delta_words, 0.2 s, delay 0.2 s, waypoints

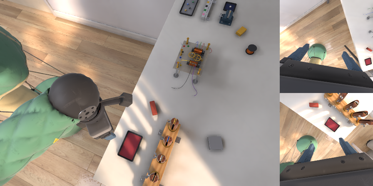R -153 515 115, -1 100 0, 44 0 -90, 82. L -186 456 695, 0 100 0, 44 0 -90, 110. Camera 794, -10 93 36, 99 10 0

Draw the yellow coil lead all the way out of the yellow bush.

R right 34 down 13 away 36 tipaway 0 close 14 L right 2 tipaway 0
